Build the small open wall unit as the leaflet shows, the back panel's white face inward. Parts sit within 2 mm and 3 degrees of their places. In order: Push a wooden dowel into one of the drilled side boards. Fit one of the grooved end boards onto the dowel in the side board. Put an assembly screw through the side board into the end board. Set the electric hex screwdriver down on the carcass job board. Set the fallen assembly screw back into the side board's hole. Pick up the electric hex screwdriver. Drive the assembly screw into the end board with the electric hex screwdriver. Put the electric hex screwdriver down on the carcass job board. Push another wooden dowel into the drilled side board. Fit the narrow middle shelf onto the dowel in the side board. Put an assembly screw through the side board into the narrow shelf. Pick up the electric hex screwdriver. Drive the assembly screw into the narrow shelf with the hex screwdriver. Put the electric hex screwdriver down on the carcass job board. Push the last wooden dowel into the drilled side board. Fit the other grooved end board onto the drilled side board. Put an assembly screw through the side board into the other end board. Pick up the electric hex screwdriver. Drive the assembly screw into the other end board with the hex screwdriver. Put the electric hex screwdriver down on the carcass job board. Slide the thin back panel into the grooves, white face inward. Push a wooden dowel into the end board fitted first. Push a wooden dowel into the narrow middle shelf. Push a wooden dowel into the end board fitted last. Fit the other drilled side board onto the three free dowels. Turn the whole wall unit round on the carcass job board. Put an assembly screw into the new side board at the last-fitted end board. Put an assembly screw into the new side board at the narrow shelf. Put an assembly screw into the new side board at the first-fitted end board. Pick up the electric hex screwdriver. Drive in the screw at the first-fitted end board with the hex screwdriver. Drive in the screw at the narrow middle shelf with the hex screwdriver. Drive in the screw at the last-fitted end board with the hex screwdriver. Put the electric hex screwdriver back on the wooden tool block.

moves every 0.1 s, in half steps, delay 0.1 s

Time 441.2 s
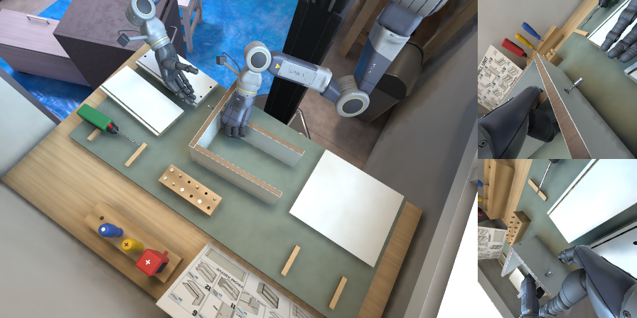C570 R474673369582506443477594476096t515489623i521605624m504606626r487606621l472604603e463640480 L507695347514599493556498583010t508466623i521441625m506441625r487443622l473444609e587666363

R477500497498494512500t500516501i500486501m500489500r500488500
R461498493496488520500t500512500i500489500m500488500r500489500l500495503
R449496489495484527500i500496500m500489500r500495500l500492503
R443496488493482530500t500503500i500496500m500495500r500495500l501492503
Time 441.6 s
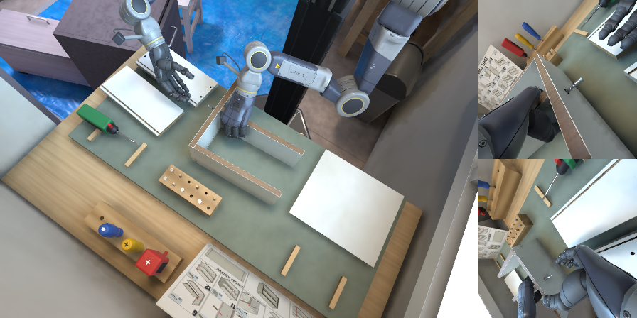C570 R468673367585515449467590472066t515508624i521587626m504590625r487590622l472595607e458638476 L507695347514599493556498583010t508466623i521441625m506441625r487443622l473444609e587666363

R443494488492482532500t500502500i501500500m500501500r500496500l500494501
R443494488494482533500t500506500i500497500m500501500r500496500
R443494488494482533500t500501500i500501500
R443494488494482533500t500498500i500499500m500497500e466468471
